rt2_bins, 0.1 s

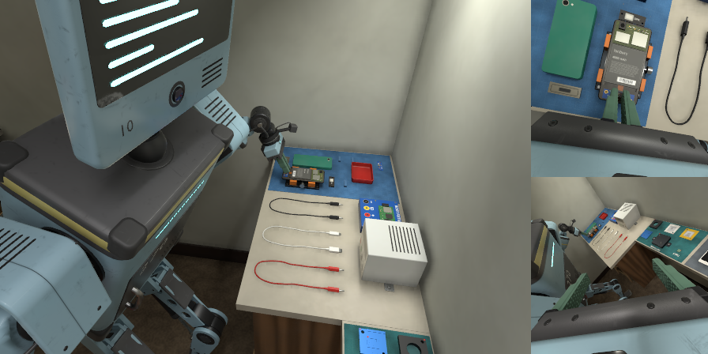R 368 -300 1139, 14 85 -51, 89 -34 -31, 110. L 205 549 848, 43 9 -90, 20 -98 0, 8. Base. Camera 485 -392 1567, -28 74 -61, 94 35 0

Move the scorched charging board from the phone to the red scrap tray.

0 128 128 128 128 128 128 0 134 130 136 128 128 128 254 128 128 128
